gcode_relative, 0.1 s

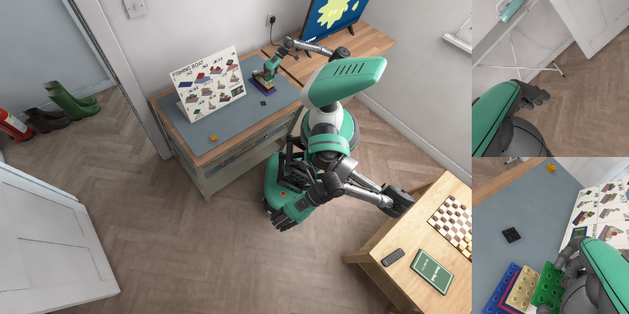R 352 -382 108, 2 1 -100, 69 73 2, 32, tips 15 14 110, 16 79 109, 6 44 72, -9 40 63, -21 39 58. L 244 500 265, 0 1 -100, -77 -64 0, 96, tips 15 12 123, 21 -106 124, 4 -106 125, -13 -107 122, -28 -104 102. Base. Camera 436 716 1054, 4 -46 -88, -99 -16 4

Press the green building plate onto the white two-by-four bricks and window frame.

T1 G91 G1 X0.3 Y-0.2 Z-2.8 A-0.9 B0.6 C-0.1 S17.5
T1 M100 (thumb) 0.4 1.0 0.0
T1 M100 (middle) 0.0 0.0 -1.2
